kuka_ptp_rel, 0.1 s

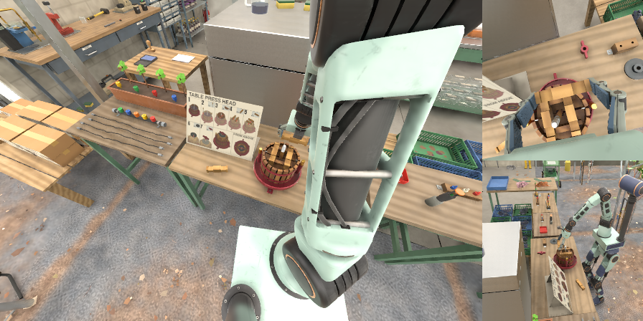R joints -36 20 -40 128 29 14 -12, 505 -25 1008, 40 -10 -91, -24 -97 1, 113. Torso joints 415. Base. Camera -9 145 1540, 56 8 -82, 14 -99 0

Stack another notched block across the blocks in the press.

PTP_REL {A1 -2.41, A2 0.34, A3 -0.35, A4 1.11, A5 0.01, A6 -1.18, A7 1.91}
GRIP(103.5)
